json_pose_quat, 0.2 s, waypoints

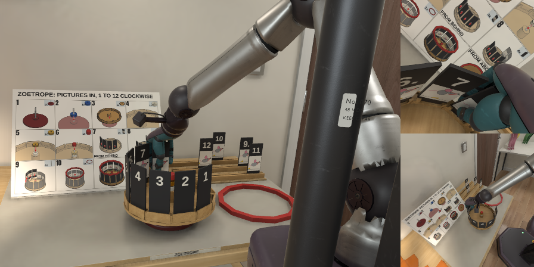R 511 358 106, 4 -3 -100, 88 48 2, 0, tips 15 40 125, 21 56 126, 4 53 126, -13 50 122, -28 49 109. Base. Camera -407 314 460, 96 -7 -26, -5 -100 8
{"arm": {"position": [0.511, 0.358, 0.106], "rotation": [0.025, 0.508, 0.861, -0.003], "gripper": 0.000, "thumb": [0.015, 0.040, 0.125], "index": [0.021, 0.056, 0.126], "middle": [0.004, 0.053, 0.126], "ring": [-0.013, 0.050, 0.122], "little": [-0.028, 0.049, 0.109]}, "base": [0.000, 0.000, 0.000]}

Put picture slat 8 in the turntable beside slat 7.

{"arm": {"position": [0.510, 0.361, 0.106], "rotation": [0.024, 0.495, 0.868, -0.002], "thumb": [0.014, 0.048, 0.122], "index": [0.020, 0.050, 0.124], "middle": [0.004, 0.052, 0.125], "ring": [-0.012, 0.048, 0.121]}}
